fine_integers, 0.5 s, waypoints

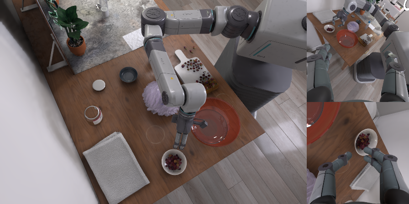R 640 -358 103, 44 5 -90, 89 8 44, 28, tips 0 -23 146, 12 22 147, -12 22 147. L 519 85 400, -21 -81 -55, -95 4 30, 126, tips 0 75 145, 12 -74 147, -12 -74 147. Camera 887 -451 950, -41 -5 -91, -26 96 6
63968,-35779,10285,18800,20697,4891,2751,0,-2296,14568,1152,2165,14676,-1151,2165,14676,51877,8504,40032,16426,-14661,5454,12610,0,7516,14543,1151,-7410,14652,-1152,-7410,14652

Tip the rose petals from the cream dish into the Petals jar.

64048,-35723,10004,18772,20769,4872,2661,0,-2290,14574,1151,2216,14690,-1151,2216,14690,51772,8509,40083,16421,-14667,5458,12610,0,7516,14544,1151,-7410,14652,-1152,-7410,14652
